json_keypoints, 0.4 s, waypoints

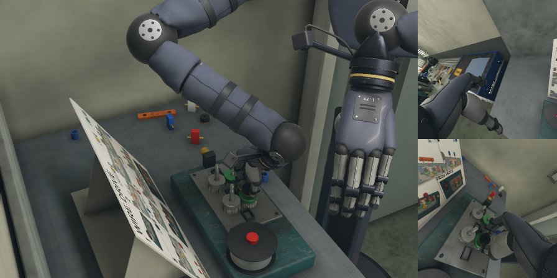R 281 -246 976, 1 0 -100, -81 -59 -1, 20, tips 14 29 124, 24 64 125, 6 64 125, -9 40 62, -20 39 56. L 503 -77 1239, 0 0 -100, -100 0 0, 96, tips 15 12 123, 21 -106 124, 4 -106 125, -13 -107 122, -28 -104 102. Camera 1074 -126 1739, -76 -20 -62, -26 97 0
{"right": {"points": [280.2, -245.8, 1096.3, 297.3, -233.9, 976.5, 265.1, -257.3, 976.2], "thumb": [14.3, 29.0, 124.1], "index": [24.5, 63.6, 125.4], "middle": [6.3, 64.0, 125.1], "ring": [-9.5, 40.4, 62.3], "little": [-20.4, 38.8, 56.2]}, "left": {"points": [503.2, -77.4, 1358.7, 445.1, -77.5, 1238.7, 561.1, -77.4, 1238.6], "thumb": [15.0, 12.0, 123.1], "index": [21.1, -105.6, 124.2], "middle": [4.0, -106.2, 125.3], "ring": [-12.6, -106.9, 121.5], "little": [-28.2, -104.4, 102.2]}}

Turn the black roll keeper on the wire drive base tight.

{"right": {"points": [280.0, -246.1, 1096.9, 292.1, -248.9, 976.9, 268.5, -242.7, 976.8], "thumb": [17.2, 48.1, 117.9], "index": [22.5, 52.9, 122.4], "middle": [5.8, 55.4, 122.0], "ring": [-10.4, 40.4, 58.4], "little": [-20.4, 38.9, 53.2]}, "left": {"points": [502.8, -77.9, 1358.7, 444.8, -77.9, 1238.7, 560.8, -77.9, 1238.7]}}
